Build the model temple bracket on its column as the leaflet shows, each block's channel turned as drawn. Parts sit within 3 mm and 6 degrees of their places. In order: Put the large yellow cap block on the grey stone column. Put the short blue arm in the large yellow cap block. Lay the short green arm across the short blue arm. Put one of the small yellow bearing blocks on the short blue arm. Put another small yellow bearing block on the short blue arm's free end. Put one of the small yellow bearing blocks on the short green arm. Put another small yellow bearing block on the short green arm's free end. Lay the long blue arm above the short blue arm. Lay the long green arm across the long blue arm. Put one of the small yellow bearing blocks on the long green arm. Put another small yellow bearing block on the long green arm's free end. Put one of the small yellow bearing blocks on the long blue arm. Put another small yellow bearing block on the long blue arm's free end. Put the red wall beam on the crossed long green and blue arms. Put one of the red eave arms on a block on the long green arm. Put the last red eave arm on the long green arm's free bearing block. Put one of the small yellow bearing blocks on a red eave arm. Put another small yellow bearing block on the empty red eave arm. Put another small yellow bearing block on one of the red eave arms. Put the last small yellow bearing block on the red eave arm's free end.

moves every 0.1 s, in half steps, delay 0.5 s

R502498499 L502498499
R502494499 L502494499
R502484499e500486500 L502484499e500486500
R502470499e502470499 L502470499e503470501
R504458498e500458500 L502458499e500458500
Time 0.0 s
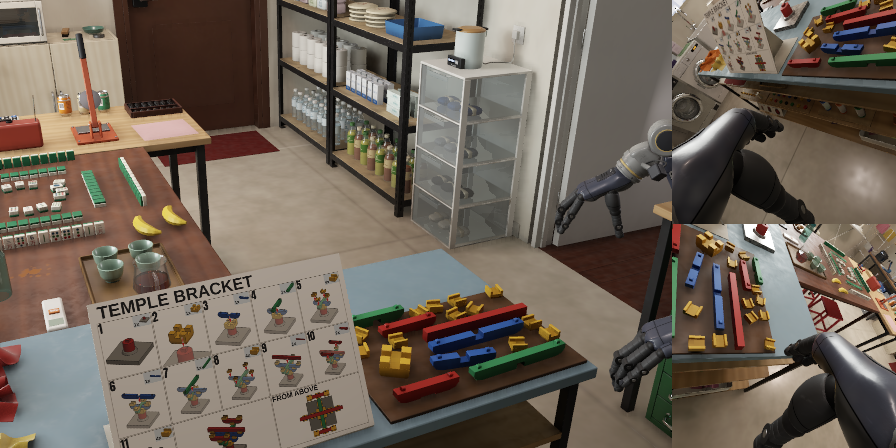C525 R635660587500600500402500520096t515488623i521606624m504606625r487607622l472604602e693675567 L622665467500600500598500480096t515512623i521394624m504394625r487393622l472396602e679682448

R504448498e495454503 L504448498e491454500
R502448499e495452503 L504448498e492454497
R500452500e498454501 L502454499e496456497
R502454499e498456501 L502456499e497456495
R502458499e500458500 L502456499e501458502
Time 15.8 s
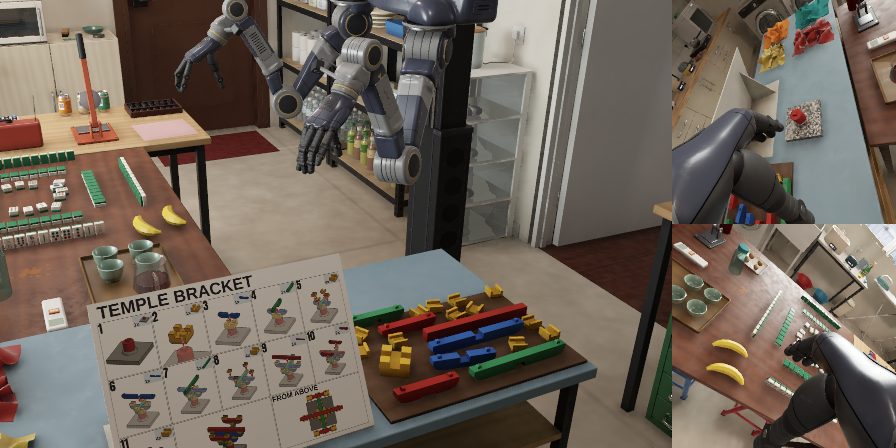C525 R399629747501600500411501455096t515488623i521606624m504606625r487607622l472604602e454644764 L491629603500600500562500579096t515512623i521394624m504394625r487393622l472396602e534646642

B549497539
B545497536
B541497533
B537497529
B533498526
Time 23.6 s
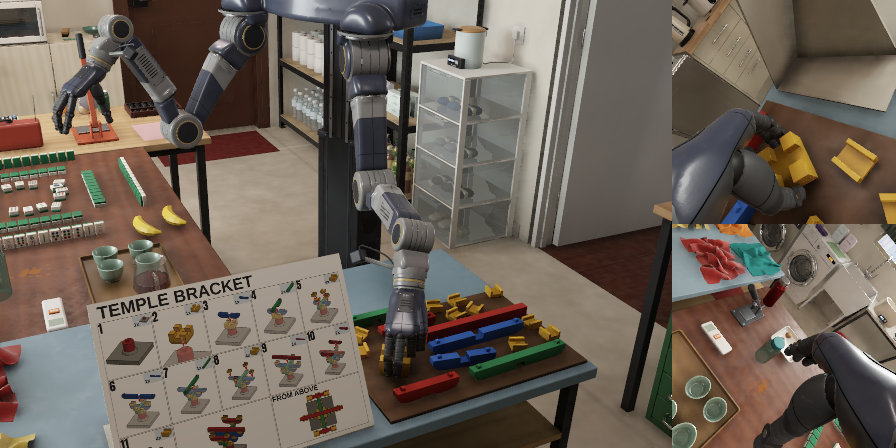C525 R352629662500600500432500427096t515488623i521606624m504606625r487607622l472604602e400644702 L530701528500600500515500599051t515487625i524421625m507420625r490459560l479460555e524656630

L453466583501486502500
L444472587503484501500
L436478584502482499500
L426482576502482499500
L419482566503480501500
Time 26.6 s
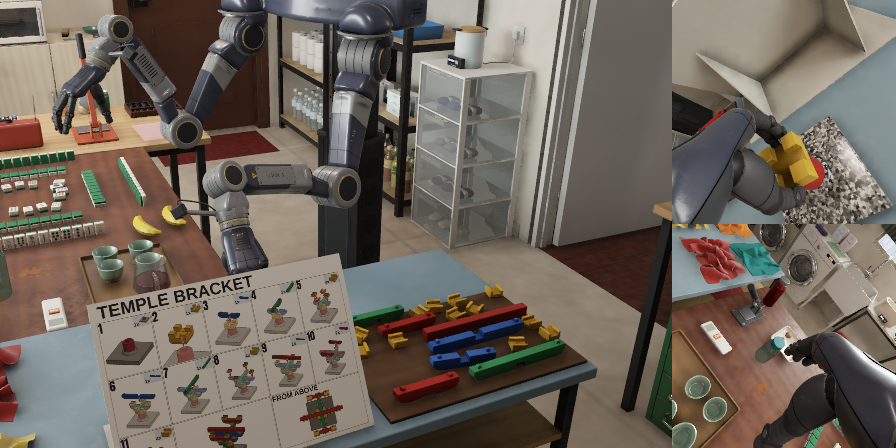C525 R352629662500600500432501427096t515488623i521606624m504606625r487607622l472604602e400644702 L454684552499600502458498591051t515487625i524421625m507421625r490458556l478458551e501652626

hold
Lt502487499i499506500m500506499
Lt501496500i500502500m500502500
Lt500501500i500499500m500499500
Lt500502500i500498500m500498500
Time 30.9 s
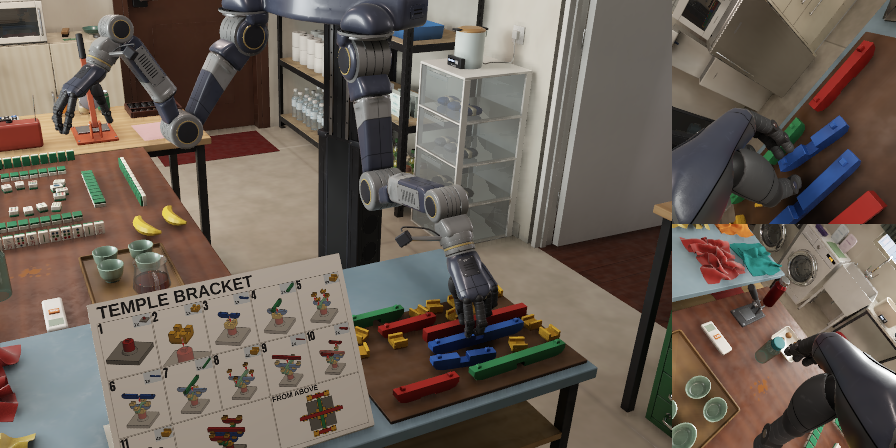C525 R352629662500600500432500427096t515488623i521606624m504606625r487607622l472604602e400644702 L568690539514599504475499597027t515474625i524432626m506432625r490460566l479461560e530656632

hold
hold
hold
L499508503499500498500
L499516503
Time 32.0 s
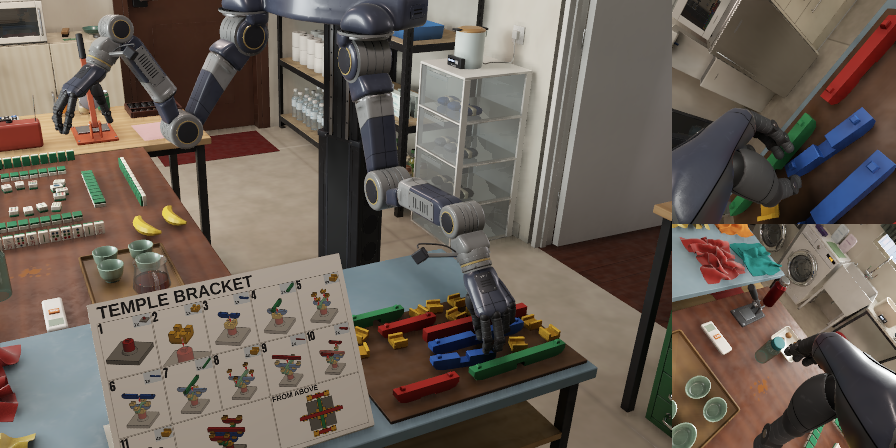C525 R352629662500600500432500427096t515488623i521606624m504606625r487607622l472604602e400644702 L573696536516599504475500597027t515474625i524432626m506432625r490460566l479461560e531655631

hold
L501510502
Lt500494500i500505500m500501502
Lt500493500i500506500m500502502
Lt500493500i500506500m500503501
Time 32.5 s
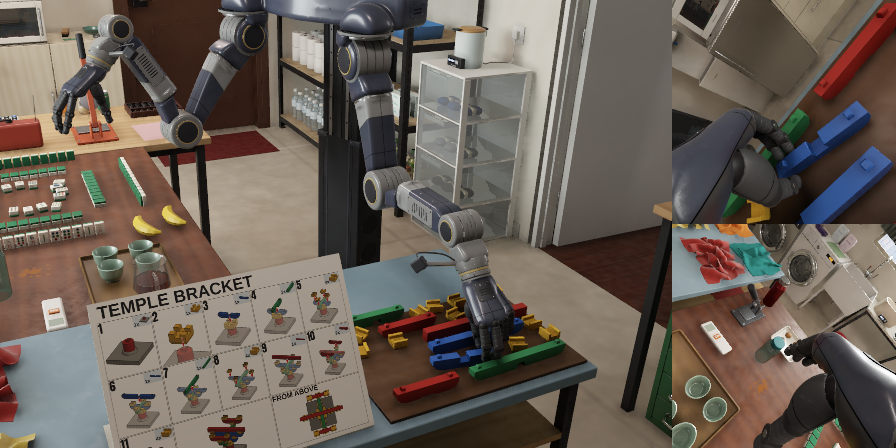C525 R352629662500600500432500427096t515488623i521606624m504606625r487607622l472604602e400644702 L573700536516599503475501597026t515474625i524432626m506434624r490460566l479461560e531656631

Lt500494499i500506499m500505500
Lt500499500i500501500m500505500
Lt500494498i500503499m500501499
Lt501487496i499505498m500502498r500499498l500500498
Lt501481494i499508497m500504497r500500497l500500497
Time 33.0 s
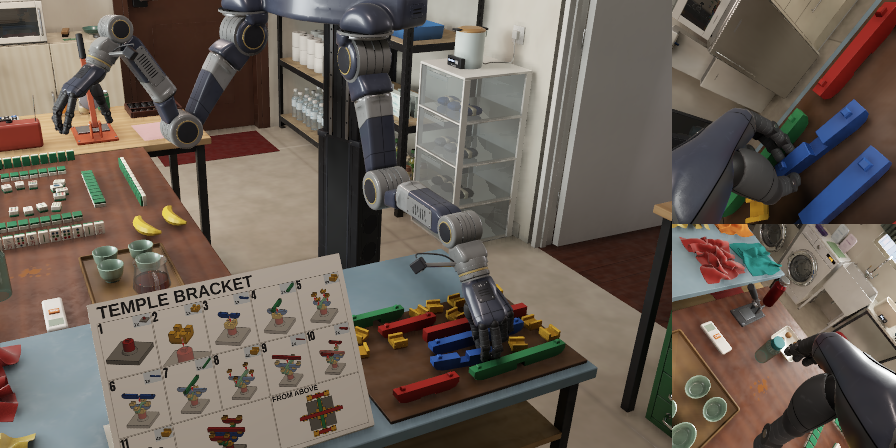C525 R352629662500600500432500427096t515488623i521606624m504606625r487607622l472604602e400644702 L573700536516599502475502597017t515469625i524437626m506437625r490460566l479461560e531656631

Lm500506497r500500497
Li499509498m500506498r500500497l501500497
L500506504t501488496i499507498m500505498
L499504503t500496499i499502500m500502500r500500501l500500501
L498500501500500500500t500501500i500499500m500499500
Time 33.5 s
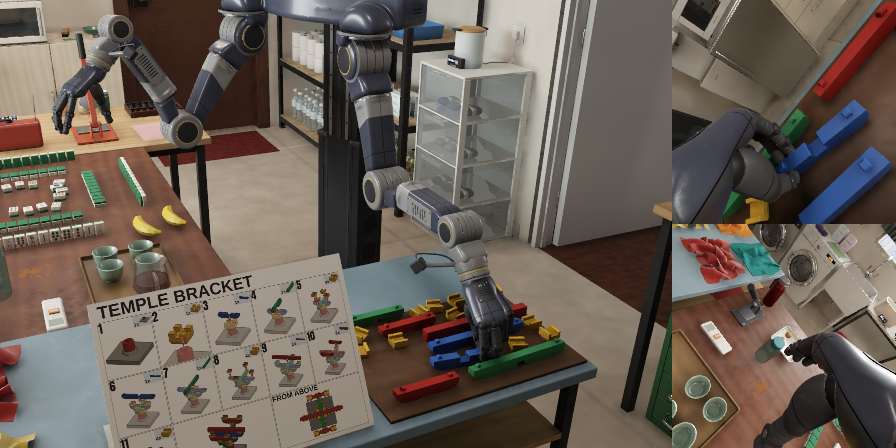C525 R352629662500600500432500427096t515488623i521606624m504606625r487607622l472604602e400644702 L573700536516599502475502597014t515467625i524438625m506439625r490459565l479461559e531656631

Lt500502500i500497500m500498500
L499498503t500503500i500496500m500496500
L499490503t500504500i500495500m500495500
L501482502t500505500m500493501r500500501l500500501
L501474502m500497501r500500502l500500502
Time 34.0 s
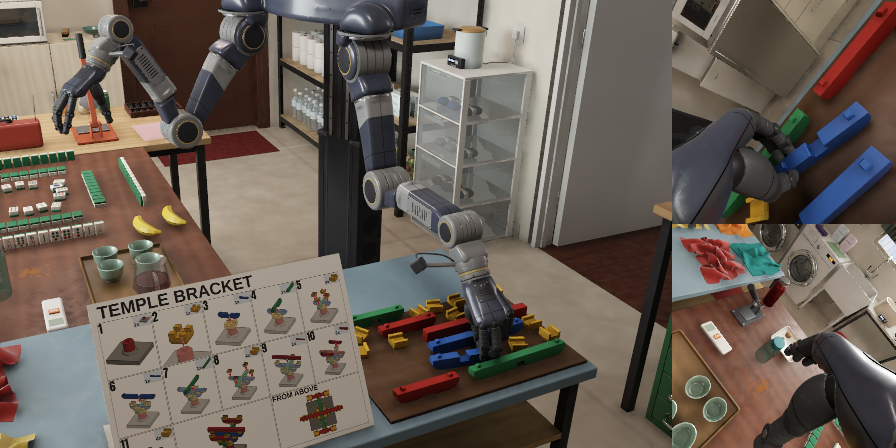C525 R352629662500600500432500427096t515488623i521606624m504606625r487607622l472604602e400644702 L573700536516599502475502597015t515468625i524438626m506438625r490460562l479461556e531656632

L501470502
L501470502m500501500r500500502
L501474502
L501484502
hold
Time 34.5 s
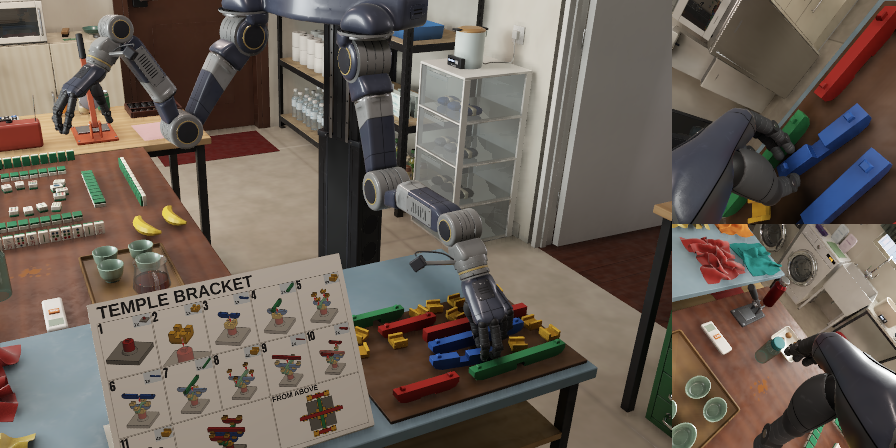C525 R352629662500600500432501427096t515488623i521606624m504606625r487607622l472604602e400644702 L573698536516599503475502597026t515473625i524433626m506432625r490460564l479461558e531656631

hold
L499510507
L500520509503498501500
L502526508
L502526504
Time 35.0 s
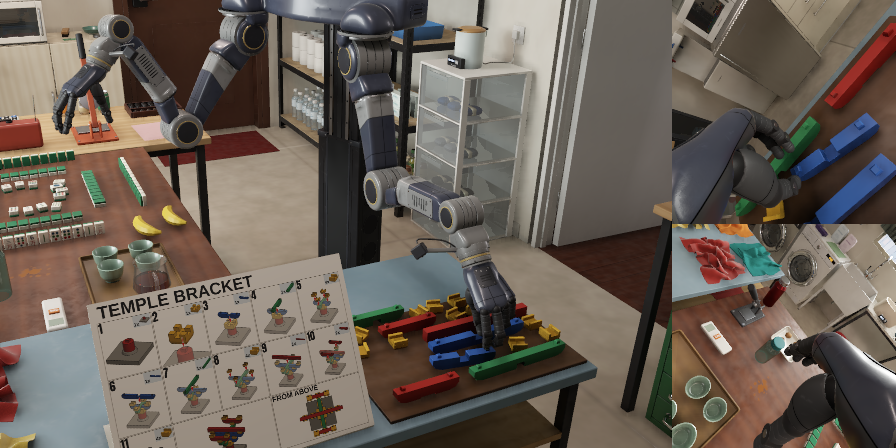C525 R352629662500600500432500427096t515488623i521606624m504606625r487607622l472604602e400644702 L573692536516599502475502597028t515475625i524432626m506432625r490460566l478461559e531655630

L499526503
L499520503
L499512503
L501508502
L501508502
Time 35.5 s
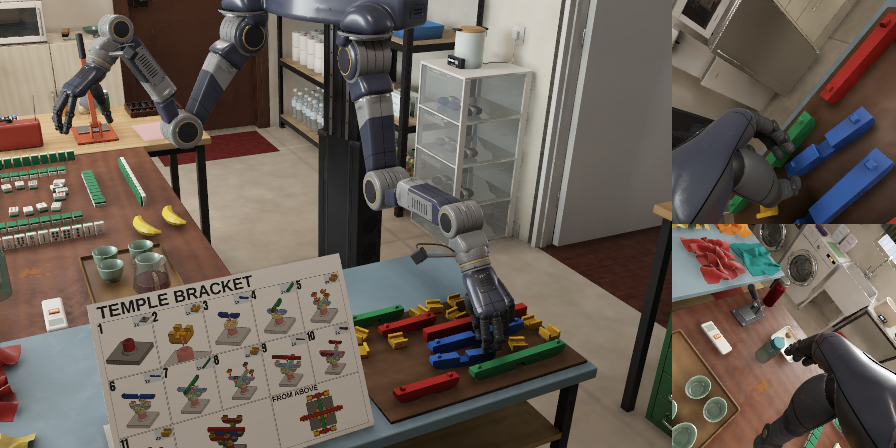C525 R352629662500600500432500427096t515488623i521606624m504606625r487607622l472604602e400644702 L573697537516599504474500597028t515475625i524432626m506432625r490460566l478461559e531656631

Lm500498501
hold
L500508504t500495500i500506500m500502501
Lt500494500m500503501
Lt500494500i499507500m500504501
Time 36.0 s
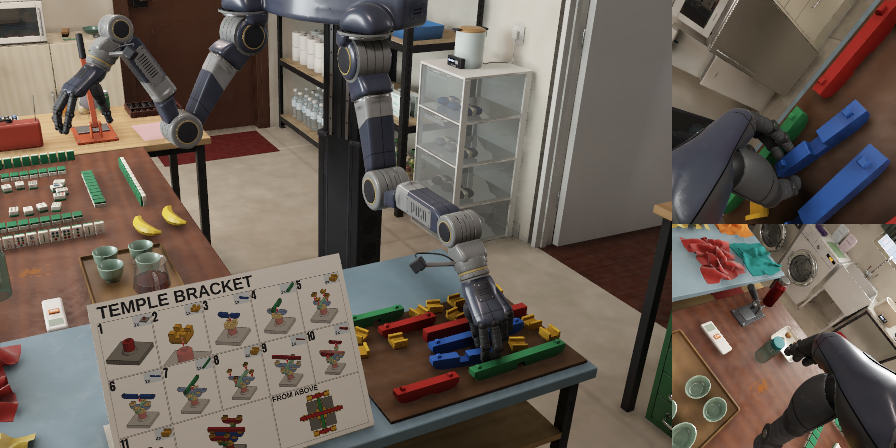C525 R352629662500600500432500427096t515488623i521606624m504606625r487607622l472604602e400644702 L573700536516599503474501597027t515475625i524432626m506434625r490460566l478461559e530656632

Lt500494499i499507499m500504500
Lt500499499i500502499m500504500
Lt500497499i500503499m500499500
Lt501491498i499505499m500501500r500500499l500500499
Lt502484496i499507498m500503499r500500497l501500497
Lt502482494i498509497m500505498
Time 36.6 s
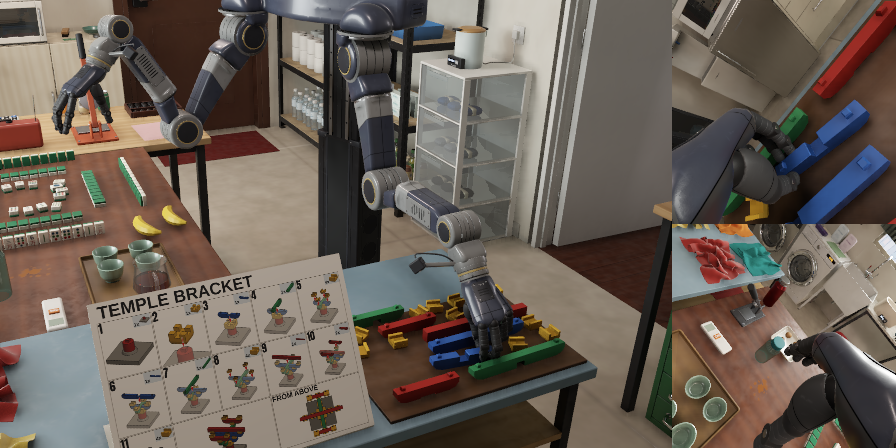C525 R352629662500600500432501427096t515488623i521606624m504606625r487607622l472604602e400644702 L573700536516599503474502597016t515469625i524438626m506438625r490460566l478461559e530656632

Lr500500497l501499497
Lt502483495m500506498r500500497l501500498
Li499509497r500500497l500500498
Lr500500497l500500498
hold
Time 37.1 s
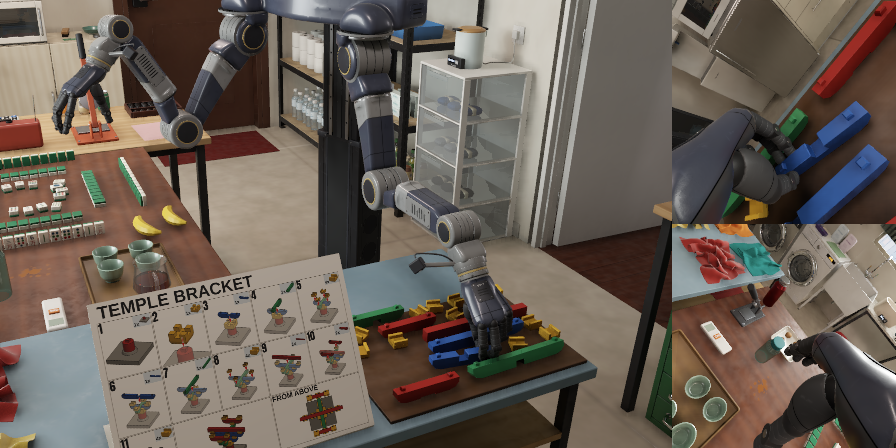C525 R352629662500600500432500427096t515488623i521606624m504606625r487607622l472604602e400644702 L573700536516599503474502597014t515468624i524440626m506440625r490460564l479461557e530656632

Lt501487496i499507498m499504498l500500499
L499502503t500496499i499502499m500501499r500500501
L499500503500500500500t500501500i500499500m500499500l500500501
L501498502t500502500i500498500m500498500
Lt500503500i500497500m500497500
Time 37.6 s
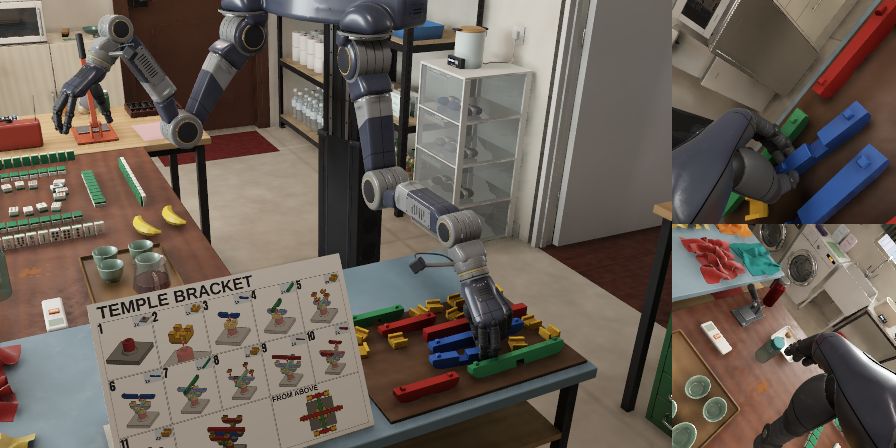C525 R352629662500600500432500427096t515488623i521606624m504606625r487607622l472604602e400644702 L573700536516599503474502597013t515468624i524440626m507440625r490460560l479460554e530656632

L499492503t500504500i500496500m500496500
L499482503t500504500i500494500m500493501r500500502l500500502
L501474502m500495501l500501504
L501468502t500501500r500500502
L501470502r500500502l500500502
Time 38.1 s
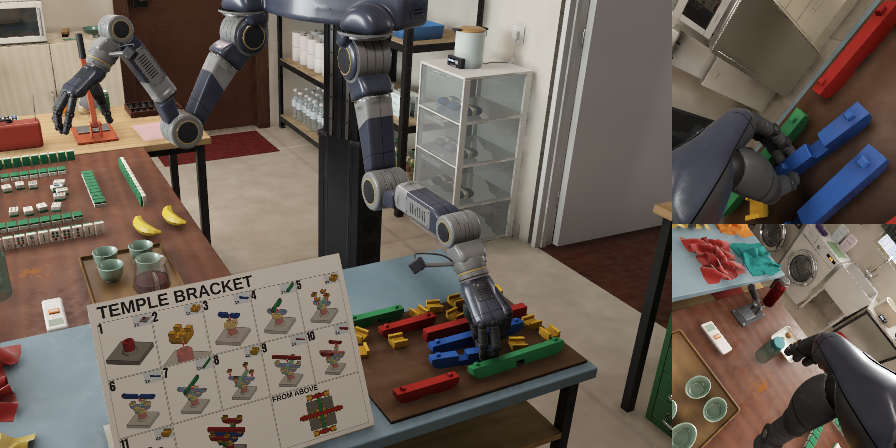C525 R352629662500600500432501427096t515488623i521606624m504606625r487607622l472604602e400644702 L573700536517599502474502597017t515471625i524438626m506438625r490460560l479460554e530656632

L500474500r500500502l500500502
L501486502r500500502
L501494502
Lr500500502
hold
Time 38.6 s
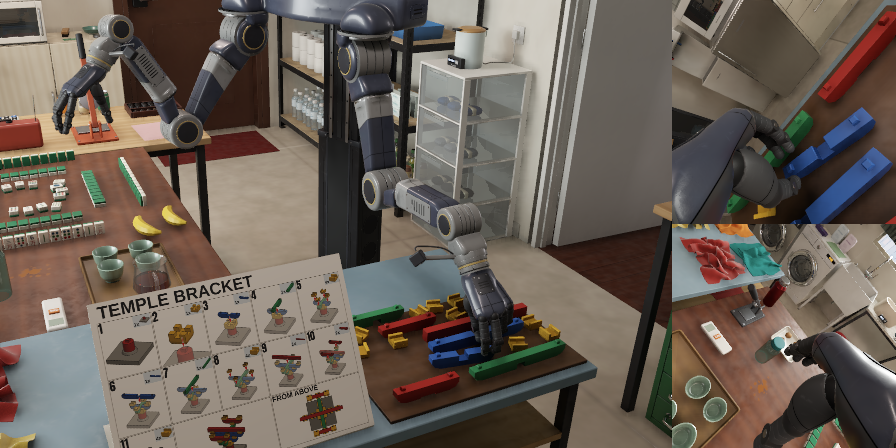C525 R352629662500600500432500427096t515488623i521606624m504606625r487607622l472604602e400644702 L573694537516599503474502597028t515475625i524432626m506432626r491460563l478461558e530656631

Lt501497500i499502500m500501500
L500508504t501498500m500502500
L501518506503500501500
L503526505
L504526503
L500524504
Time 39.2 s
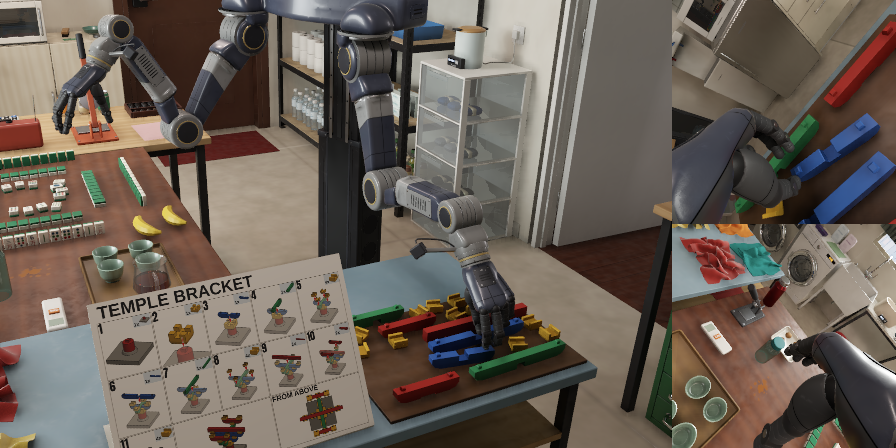C525 R352629662500600500432500427096t515488623i521606624m504606625r487607622l472604602e400644702 L573692536516599503474502597027t515474625i524432626m506432626r491460566l478461560e531655631

L499518503
L499512503
L501508502
Lm500499500
hold
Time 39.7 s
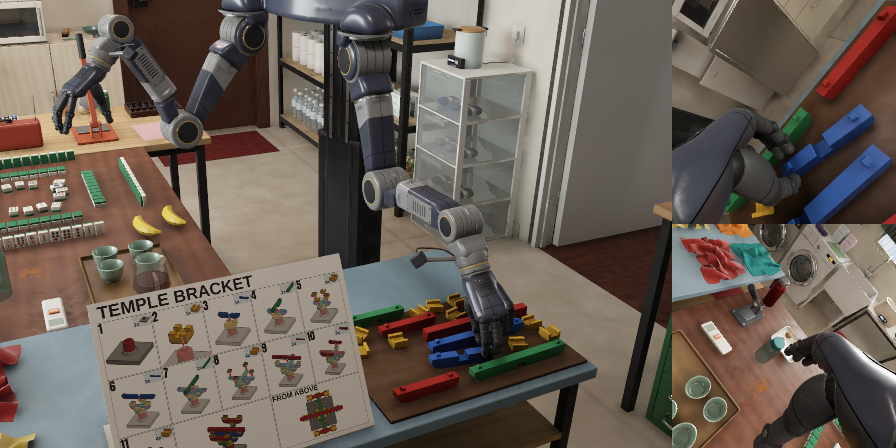C525 R352629662500600500432501427096t515488623i521606624m504606625r487607622l472604602e400644702 L573699537516599504474500597024t515473625i523434626m506434626r491460566l478461560e530656632

Lt500495500i500505500m500504500
Lt500494500i500506500
Lt500494500i500506500m500504501
Lt500499499i500504499m500504500
Lt500495498m500502499r500499499
Lt501489497i499505498m500504498r500500498l501499498
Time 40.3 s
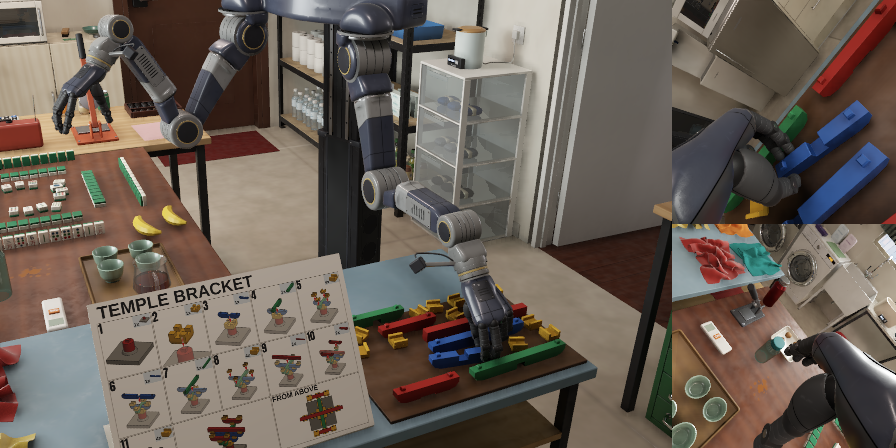C525 R352629662500600500432500427096t515488623i521606624m504606625r487607622l472604602e400644702 L573700537516599503474501597023t515473625i523434626m506435625r491460566l478461560e530656632

Lt501482495i499507498m500505497r500500497
Li499508497m499506497r500500497l501499497
Li499509497m499507497r500500497
Lr500500497l500500498
Lt502484495r499500497l500500498
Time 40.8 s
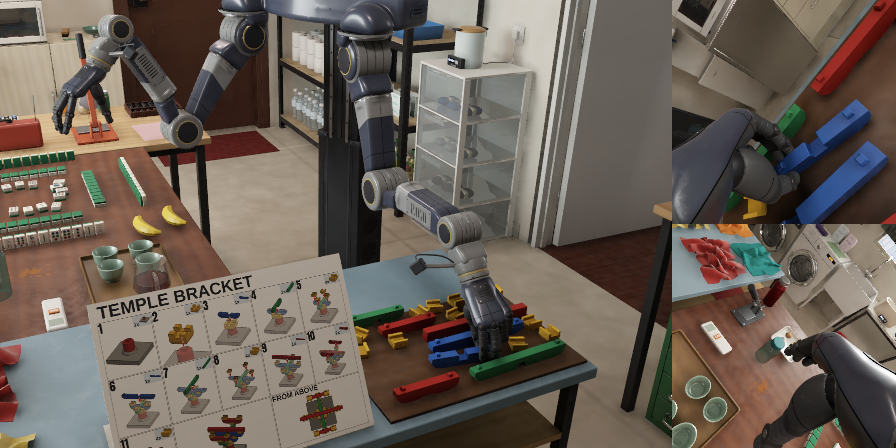C525 R352629662500600500432501427096t515488623i521606624m504606625r487607622l472604602e400644702 L573701537516599504474500597015t515469624i524439626m506439625r491460566l478461560e530656632

Lr499500497l500500498
hold
L499494503r500499497l500499498
L499478503
L494462505
L478450515498498501500r500499499l500499498
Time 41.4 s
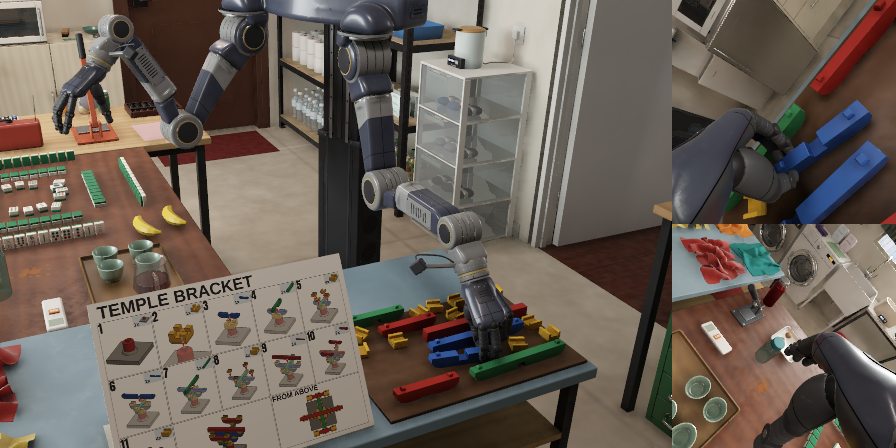C525 R352629662500600500432500427096t515488623i521606624m504606625r487607622l472604602e400644702 L573701537516599504474500597013t515467624i524439625m506439625r490460560l479460555e530656632

L460448528
L439454539500496500500
L422460545502496499500r500499499
L414466546503496501500
L409472546501496502500
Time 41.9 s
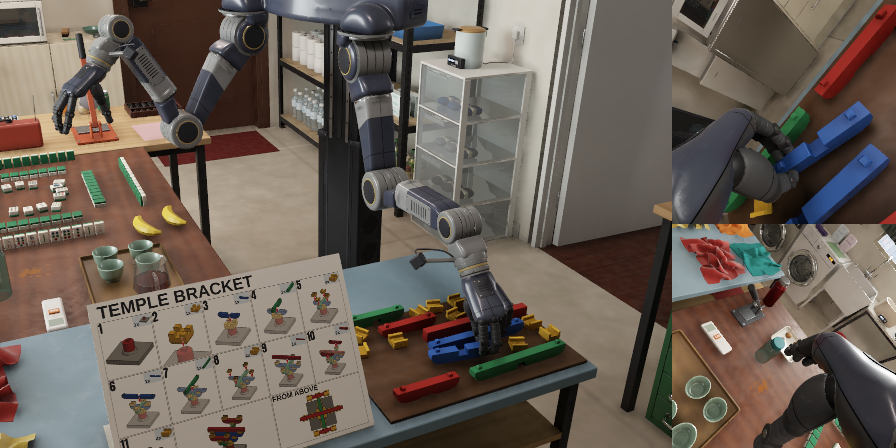C525 R352629662500600500432500427096t515488623i521606624m504606625r487607622l472604602e400644702 L572695537516599504474501597013t515467624i524439625m506439625r490459557l478459553e529656633

L405476542500496500500
L403478538502496499500
L403480534503494501500
L401480530501494502500
L399478526501496502500
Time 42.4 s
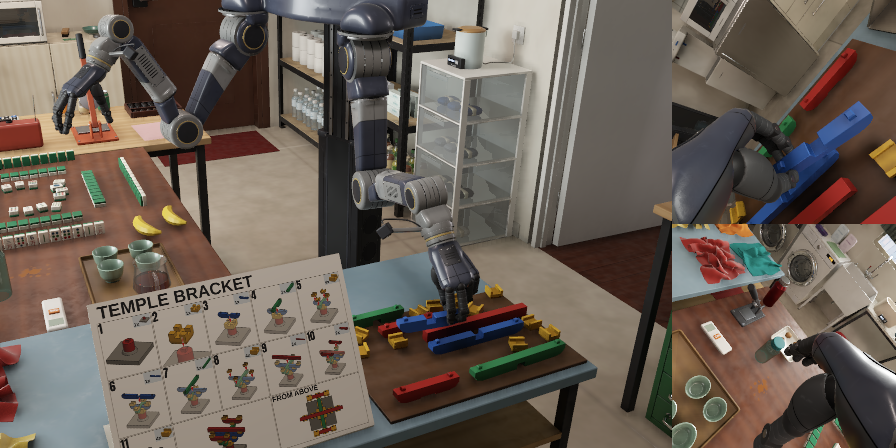C525 R352629662500600500432501427096t515488623i521606624m504606625r487607622l472604602e400644702 L553684548516599504471501596013t515467624i524439625m506439625r490458556l478458551e522661644

L400478522502496499500
L400480518502496499500e499496471
L400478513501496502500
L400480509501496502500
L398480505500496500500
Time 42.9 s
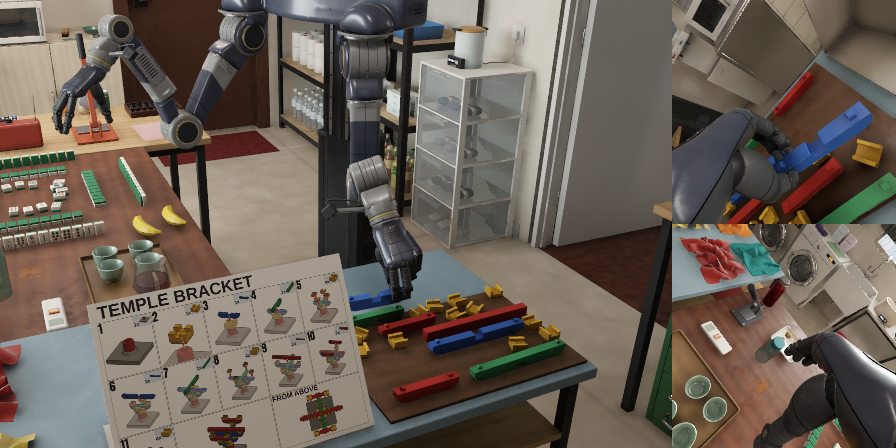C525 R352629662500600500432500427096t515488623i521606624m504606625r487607622l472604602e400644702 L526679557515599505466501594013t515467624i524439625m506439625r490458556l478458551e518662649

L398482501500496500500
L399484498501496502500
L403488493501496502500
L411494490500496500500
L425504492500496500500
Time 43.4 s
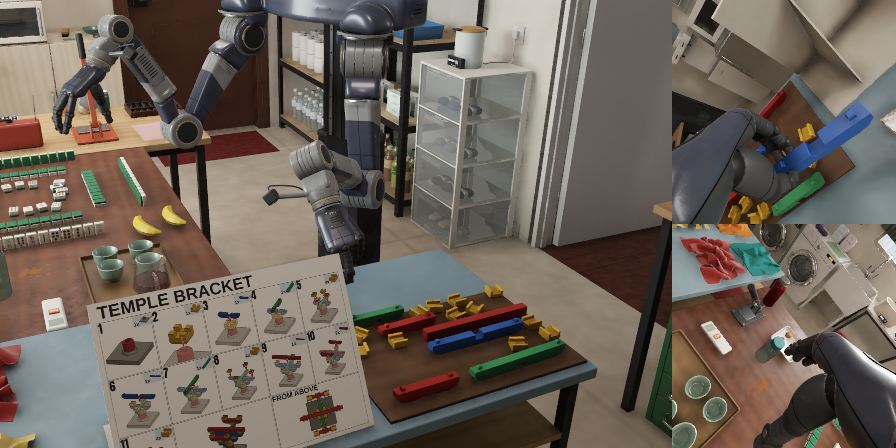C525 R352629662500600500432500427096t515488623i521606624m504606625r487607622l472604602e400644702 L497673560515599506462500593013t515467624i524439625m506439625r490458556l478458551e515660639

L441512493
L467520496t503484495r499499500
L487524500501500502500
L498516501
hold
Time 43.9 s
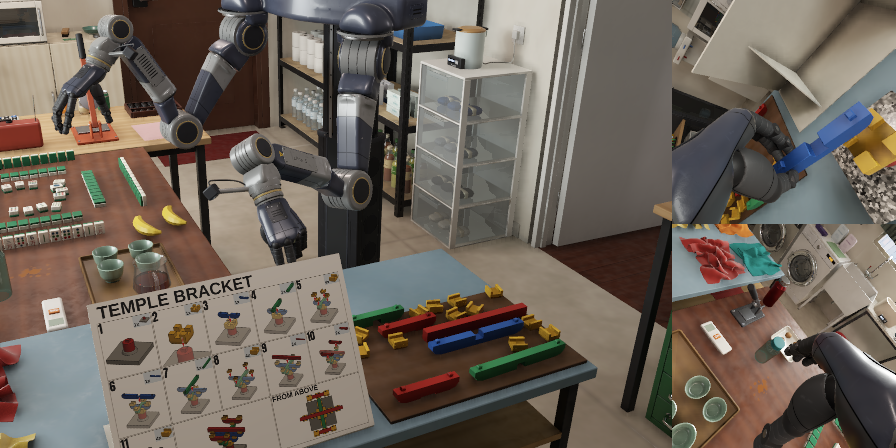C525 R352629662500600500432500427096t515488623i521606624m504606625r487607622l472604602e400644702 L471671558516599507458500591013t515467624i524439625m506439625r490458556l478458551e504653626

hold
hold
hold
hold
hold
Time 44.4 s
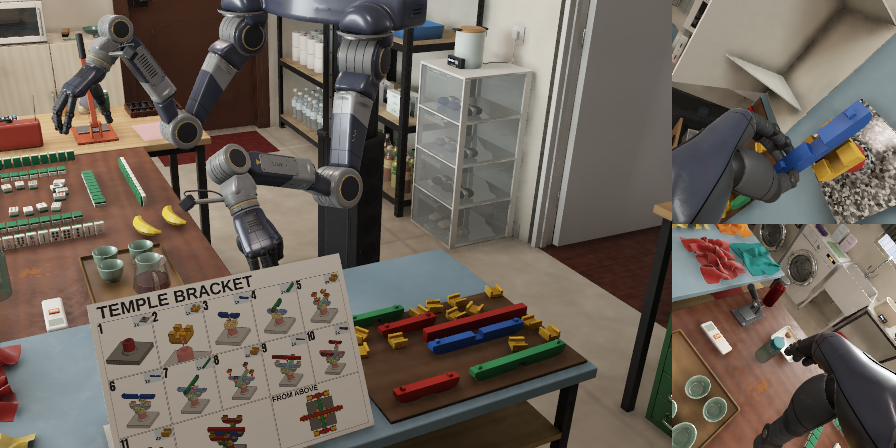C525 R352629662500600500432500427096t515488623i521606624m504606625r487607622l472604602e400644702 L464675557515599508458500591013t516467624i524439625m506439625r489457556l478458551e502652625

hold
L504502498512502510500
L505504496523504515500
L505504496517502512500
L504504498
L504504498
L504502498
L503502501495500498500
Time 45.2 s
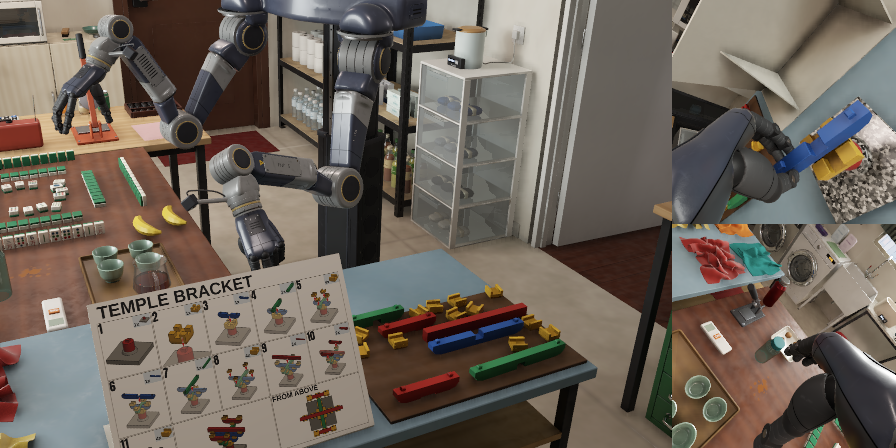C525 R352629662500600500432500427096t515488623i521606624m504606625r487607622l472604602e400644702 L464676557509598516459489591013t516467624i524439625m506439625r489457556l478458551e502652624

L500504504488500497500
L499506507485500496500
L500508509484500494500
L499510507488500497500
L500508504493500499500
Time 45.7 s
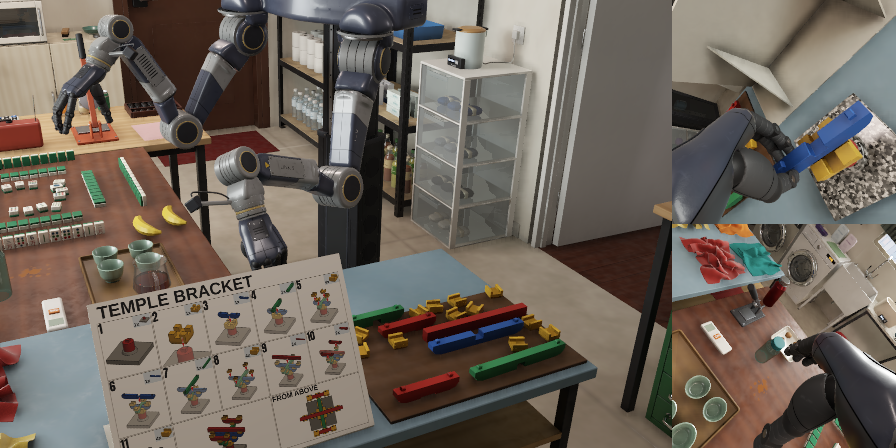C525 R352629662500600500432500427096t515488623i521606624m504606625r487607622l472604602e400644702 L465677556508598517460488591013t515467624i524440625m506439625r489457556l478458551e502652624

L501504502
hold
hold
hold
Lt501492498i499505499m500504499
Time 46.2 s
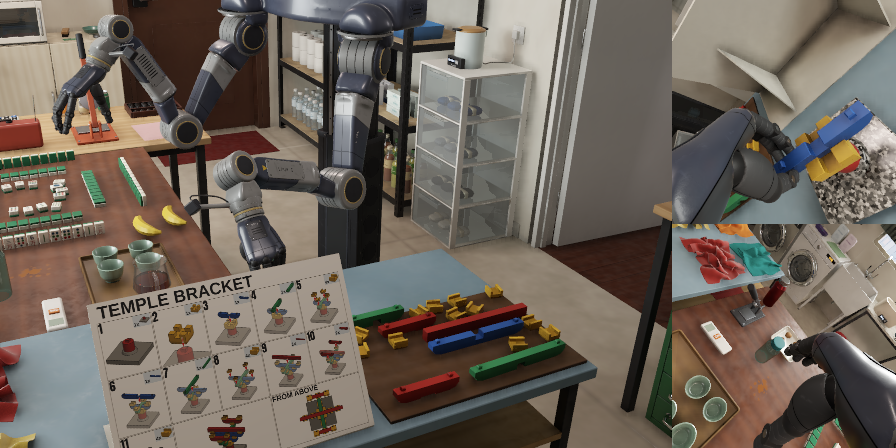C525 R352629662500600500432501427096t515488623i521606624m504606625r487607622l472604602e400644702 L464680557511599505459500591013t516467624i524440625m506439625r489457556l478458551e504654628

Lt499500500i500501500m500501500
Lt500502500i500499500m500499500
Lt500502500i500497500m500497500
Lt500503500i500496500m500496500
Lt500505500i500494500m500494500r500501502l500501501
Lt500504500m500496500r500500504l500500503
Lr500501503l500501503
Lr500502506l501502506
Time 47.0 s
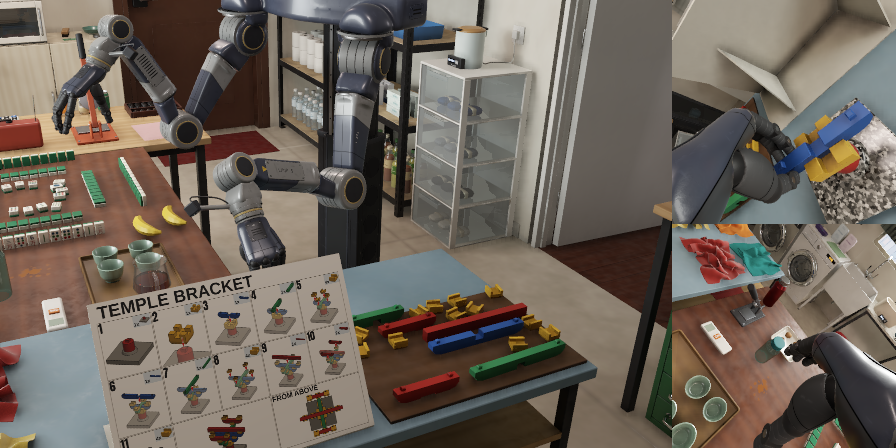C525 R352629662500600500432500427096t515488623i521606624m504606625r487607622l472604602e400644702 L464680557511599505459500591017t515470625i524438626m506438625r489457556l478458551e504654628

hold
Lr500501505l500500503
Ll500500502
L504488503
L506472504
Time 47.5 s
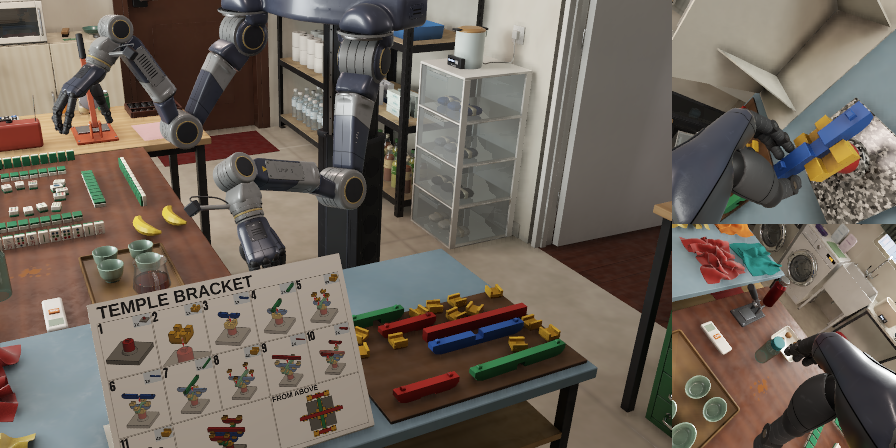C525 R352629662500600500432500427096t515488623i521606624m504606625r487607622l472604602e400644702 L464680557511599505459500591027t515474625i524432626m506432625r490459561l478460555e504655628

L523470507l501500501
L551484513498500501500
L575498517497500504500
L590506521498500505500
L599512525498500505500
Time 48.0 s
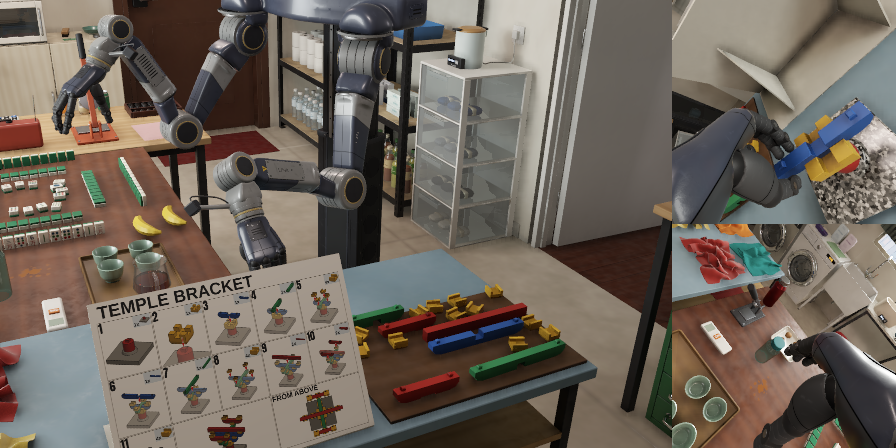C525 R352629662500600500432501427096t515488623i521606624m504606625r487607622l472604602e400644702 L465678557511599505459500591028t515475625i524432626m506432625r490460566l478461559e504654628

L601516524497498504500
L601518524497498504500
L601518524
L601518524498500505500
L601520524
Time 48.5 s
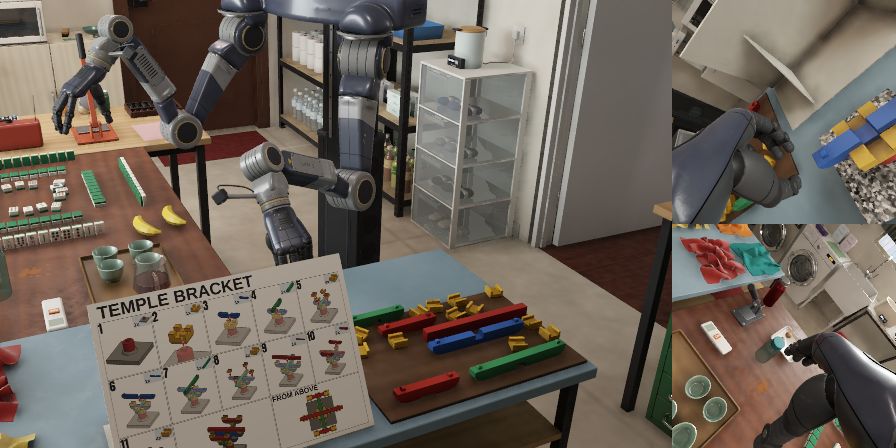C525 R352629662500600500432501427096t515488623i521606624m504606625r487607622l472604602e400644702 L482676561508600503460500591028t515475625i524432626m506432625r490460566l479461560e514660641

L598524524497498504500
L591526523497498504500
L578528520497498504500
L563530516499500503500
L544532512499500503500
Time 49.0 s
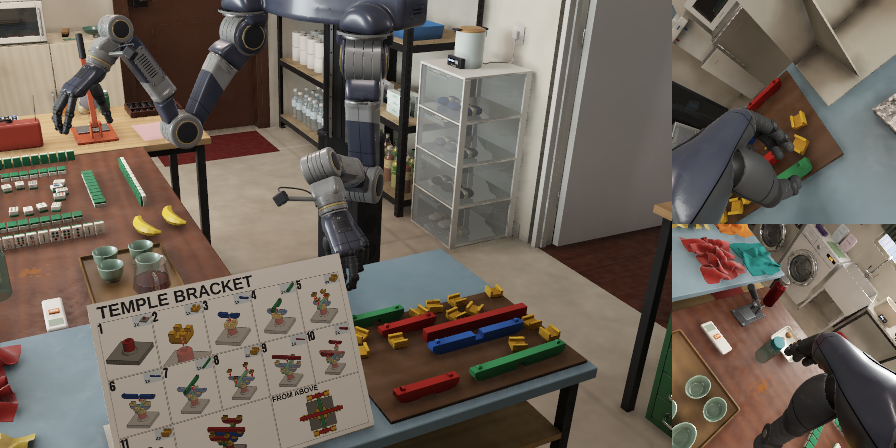C525 R352629662500600500432501427096t515488623i521606624m504606625r487607622l472604602e400644702 L509681568503600502459500591028t515475625i524432626m506432625r490460566l479461560e518662662

L526530507
L513522505
hold
hold
hold
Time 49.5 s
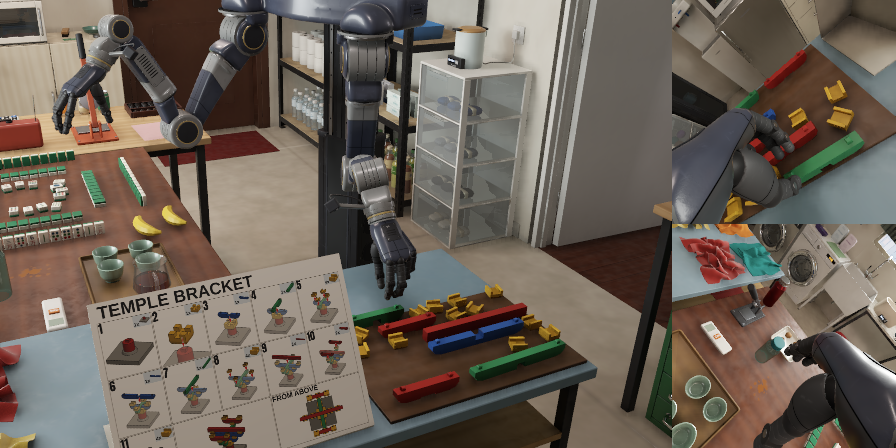C525 R352629662500600500432500427096t515488623i521606624m504606625r487607622l472604602e400644702 L530689573500600500458500591028t515475625i524432626m506432625r490460566l479461560e516661672

L501508502
L501518502
L501524502
L501526502
L501522502
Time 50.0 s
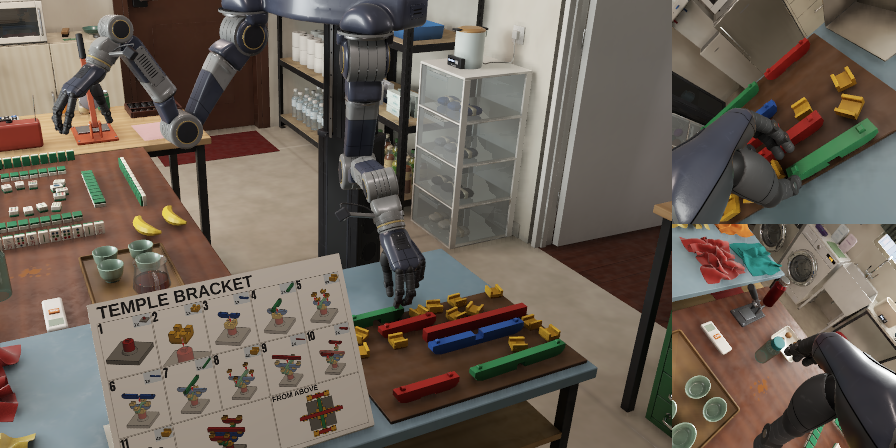C525 R352629662500600500432500427096t515488623i521606624m504606625r487607622l472604602e400644702 L533693573500600500458500591028t515475625i524432626m506432625r490460566l479461560e515661673

L501518502
L503512501
L503508501
hold
hold
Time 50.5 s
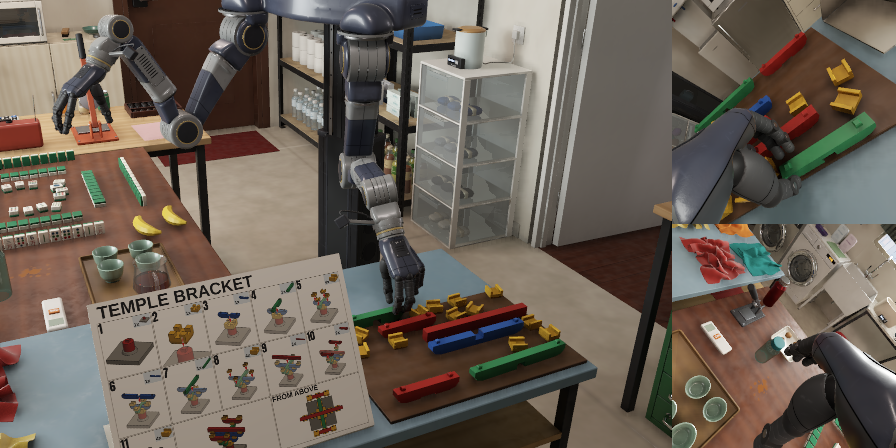C525 R352629662500600500432500427096t515488623i521606624m504606625r487607622l472604602e400644702 L533699573500600500458500591028t515475625i524432626m506432625r490460566l479461560e515661675

Lt500495500i500506500m500504500
Lt500494500i500507500m500505500
Lt500494500i500507500m500505500
Lt500494500i500507500m500505500
Lt500499500i500502500m500505500
